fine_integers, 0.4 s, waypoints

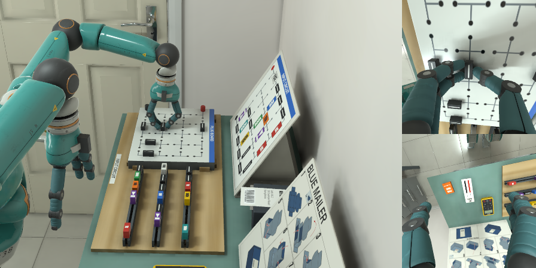R 372 -146 305, 0 0 -100, 0 100 0, 126, tips 0 -75 146, 12 74 147, -12 74 147. L 384 551 60, -7 1 -100, 99 12 -7, 12, tips 0 15 144, 12 -15 146, -12 -14 147. Base. Camera 730 -906 931, -13 84 -52, 99 16 2
37226,-14561,30461,-10,-31413,-7,12610,0,-7490,14558,1151,7365,14673,-1152,7365,14673,38370,55097,5979,-20456,-23046,655,1195,0,1462,14423,1151,-1476,14623,-1151,-1409,14657,0,0,0

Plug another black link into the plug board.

37248,-14566,30441,-12,-31412,-7,12610,0,-7487,14559,1151,7360,14675,-1152,7360,14675,38624,53599,9058,-20462,-23056,643,4210,0,3110,14516,1151,-3039,14615,-1152,-3072,14650,-5,-15,-1
